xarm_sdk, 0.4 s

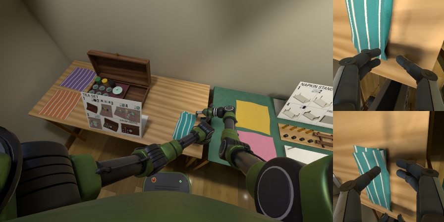R 578 -228 43, 13 40 -91, -26 -87 -42, 30, tips 0 -24 145, 12 23 146, -12 23 147. L 392 -169 43, 13 41 -91, -26 -87 -42, 30, tips 0 24 145, 12 -23 147, -12 -23 147. Base. Head 3 60. Camera 101 0 963, 49 3 -87, 5 -100 0
right.set_servo_cartesian([578.5, -228.3, 42.8, -155.0, -0.4, -16.9])
right.set_gripper_position(204)
right.move_thumb(0.0, -24.2, 145.5)
right.move_index(11.5, 23.3, 146.3)
right.move_middle(-11.5, 23.0, 146.5)
left.set_servo_cartesian([391.7, -169.0, 43.1, -154.9, -0.2, -16.9])
left.set_gripper_position(202)
left.move_thumb(0.0, 24.1, 145.4)
left.move_index(11.5, -22.9, 146.7)
left.move_middle(-11.5, -23.1, 146.6)
base.move(0.0, 0.0, 0.0)
head.move(2.9, 60.2)

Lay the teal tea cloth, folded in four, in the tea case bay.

right.set_servo_cartesian([573.6, -245.8, 94.7, -162.4, 1.5, -22.2])
right.set_gripper_position(254)
right.move_thumb(0.0, -28.2, 145.5)
right.move_index(11.5, 26.3, 146.3)
right.move_middle(-11.5, 27.0, 146.5)
left.set_servo_cartesian([380.9, -154.7, 106.2, -161.5, -1.2, -13.2])
left.set_gripper_position(252)
left.move_thumb(0.0, 28.1, 145.4)
left.move_index(11.5, -25.9, 146.7)
left.move_middle(-11.5, -26.1, 146.6)
base.move(0.1, 0.0, 0.0)
head.move(3.0, 60.2)
